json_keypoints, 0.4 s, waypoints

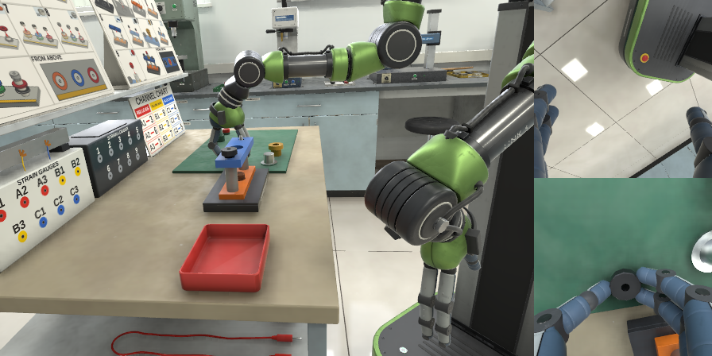R 472 -473 827, -1 4 -100, -69 73 4, 23, tips 0 -20 145, 12 22 147, -12 19 146. L 418 115 741, -30 7 -95, -94 -19 28, 126, tips 0 75 145, 12 -74 147, -12 -74 147. Base. Camera 884 341 1114, -50 -79 -36, -83 55 -5
{"right": {"points": [474.1, -477.8, 946.5, 487.2, -489.0, 825.8, 457.5, -457.5, 827.4], "thumb": [0.0, -19.9, 145.1], "index": [11.5, 21.9, 146.7], "middle": [-11.5, 19.2, 146.1]}, "left": {"points": [453.6, 106.6, 854.8, 349.2, 101.3, 761.0, 486.6, 129.3, 720.1], "thumb": [0.0, 75.2, 145.4], "index": [11.5, -74.1, 146.5], "middle": [-11.5, -74.1, 146.5]}, "base": [0.0, 0.0, 0.000]}

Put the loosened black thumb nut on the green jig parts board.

{"right": {"points": [473.7, -477.0, 959.8, 490.7, -492.2, 838.9, 453.2, -452.6, 841.0], "thumb": [0.0, -27.4, 145.5], "index": [11.5, 29.2, 147.0], "middle": [-11.5, 26.4, 146.3]}, "left": {"points": [452.9, 107.0, 855.0, 348.8, 101.7, 760.8, 486.4, 129.7, 720.5]}, "base": [0.1, -0.2, 0.000]}
